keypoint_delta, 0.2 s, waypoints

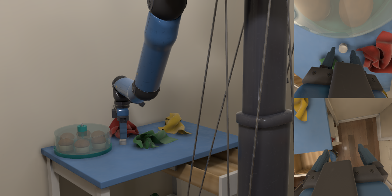R 505 398 1927, -26 91 32, 77 0 63, 94. L -118 536 1828, 0 100 0, -10 0 99, 50. Base. Camera 1401, -1 20 98, 100 3 0

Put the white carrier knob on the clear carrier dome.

R500500500 L499514500
